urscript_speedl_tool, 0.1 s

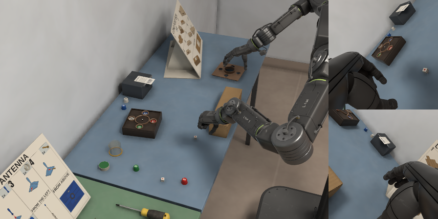R 312 1001 1683, -17 98 3, -98 -17 10, 81, tips 12 -11 103, 18 89 104, 3 90 106, -10 90 102, -23 88 86. L 136 1000 1216, -15 98 11, 80 18 -57, 17, tips 12 -18 104, 12 -60 106, 5 -37 62, -8 -34 55, -18 -33 50. Base. Camera 1920, -1 60 80, 100 3 0

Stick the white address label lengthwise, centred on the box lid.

speedl(in_tool([-0.010, 0.011, 0.011, 0.00, 0.00, 0.00]), a=5) # right
rq_move(0) # right
set_thumb([0.000, 0.000, 0.000]) # right
set_index([0.000, 0.000, 0.000]) # right
set_middle([0.000, 0.000, 0.000]) # right
set_ring([0.000, 0.000, 0.000]) # right
set_little([0.000, 0.000, 0.000]) # right
speedl(in_tool([0.002, -0.014, 0.008, 0.00, 0.00, 0.00]), a=5) # left
rq_move(199) # left
set_thumb([0.000, 0.000, 0.000]) # left
set_index([0.000, 0.000, 0.000]) # left
set_middle([0.000, 0.000, 0.000]) # left
set_ring([0.000, 0.000, 0.000]) # left
set_little([0.000, 0.000, 0.000]) # left
set_base([0.199, -0.044, 0.15])
